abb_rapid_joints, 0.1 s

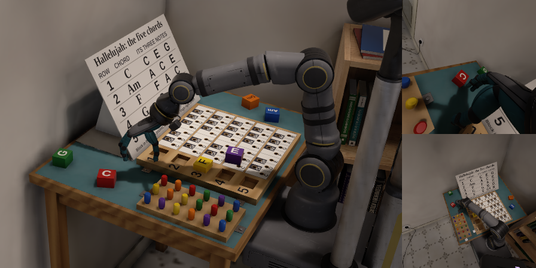R joints 5 6 25 106 4 35 -2, 481 173 74, -8 6 -99, 94 34 -6, 63, tips 12 1 104, 20 77 105, 5 77 105. Torso joints 349. Base. Camera -124 1269 918, 32 -79 -52, -91 -41 7
MoveAbsJ [5.3,5.8,24.8,106.2,4.1,34.9,-2.2], vmax, fine, tool0;
g_MoveTo 63.1;
Set_thumb [12.4,1.1,104.1];
Set_index [20.4,76.7,105.0];
Set_middle [5.4,77.0,105.0];
Set_torso [349.5];
Set_base [0.0,0.0,0.0];

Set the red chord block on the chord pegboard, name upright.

MoveAbsJ [-4.6,18.5,23.2,91.7,-13.2,34.8,10.6], vmax, fine, tool0;
Set_thumb [12.5,1.4,104.2];
Set_index [20.4,76.9,105.0];
Set_middle [5.4,77.2,105.0];
Set_base [0.2,0.0,0.0];
